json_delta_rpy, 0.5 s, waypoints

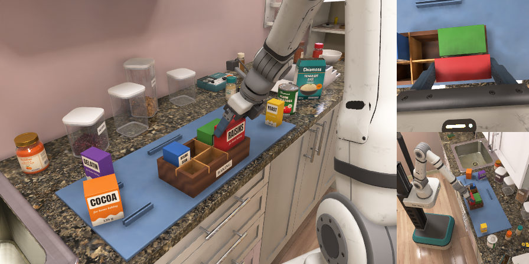R 535 -58 127, 45 21 -87, 43 -90 0, 92. Camera -93 297 503, 81 -33 -48, -39 -92 -2

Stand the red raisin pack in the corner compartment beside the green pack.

{"arm": {"position": {"x": -0.5, "y": -0.9, "z": -30.7}, "grip": 0.82}}
